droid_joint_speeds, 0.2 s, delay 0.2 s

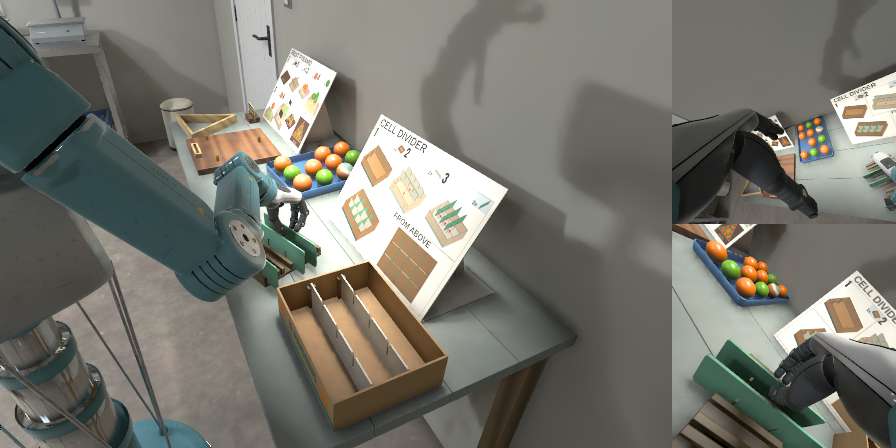R joints 29 24 -51 90 -1 -68 63, 503 -160 70, 7 -1 -100, 98 -18 7, 14, tips 15 32 124, 21 61 125, 4 62 125. L joints 109 2 -59 79 62 -113 65, 473 -14 593, 0 0 -100, -100 0 0, 96, tips 15 12 123, 21 -106 124, 4 -106 125. Torso joints 449. Base. Camera -80 -711 623, 67 48 -56, 58 -81 0

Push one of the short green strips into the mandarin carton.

[-0.01, 0.00, 0.00, 0.00, -0.01, 0.01, 0.01, 0.85, 0.000, 0.000, 0.000, 0.000, 0.000, 0.000, 0.000, 0.000, 0.000, 0.00, 0.00, 0.00, 0.00, 0.00, 0.00, 0.00, 0.00, 0.000, 0.000, 0.000, 0.000, 0.000, 0.000, 0.000, 0.000, 0.000, 0.000, 0.000, 0.000, 0.00]
